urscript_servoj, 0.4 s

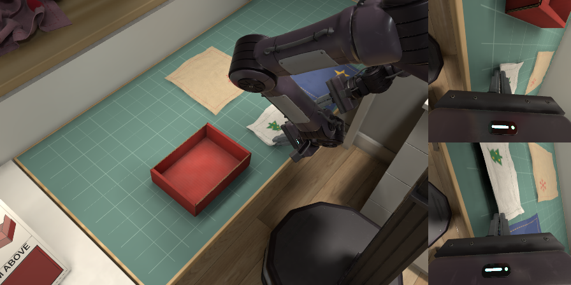R joints 44 35 -141 90 47 -37 -167, 315 -123 22, 62 31 -72, 78 -16 60, 2. L joints 54 12 -147 90 8 -73 48, 315 78 21, 66 0 -76, 76 1 65, 2. Torso joints 921. Base. Camera -25 783 979, 39 -47 -79, -74 -67 3
servoj([0.7631, 0.6042, -2.4575, 1.5632, 0.8207, -0.6410, -2.9098]) # right
rq_move(250) # right
servoj([0.9463, 0.2042, -2.5680, 1.5731, 0.1481, -1.2654, 0.8341]) # left
rq_move(250) # left
set_torso([0.921])
set_base([0.000, 0.000, 0.0000])

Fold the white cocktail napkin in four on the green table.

servoj([0.7572, 0.6038, -2.4599, 1.5684, 0.8425, -0.6532, -2.9235]) # right
rq_move(208) # right
servoj([0.9504, 0.2068, -2.5677, 1.5842, 0.1460, -1.2709, 0.8340]) # left
rq_move(208) # left
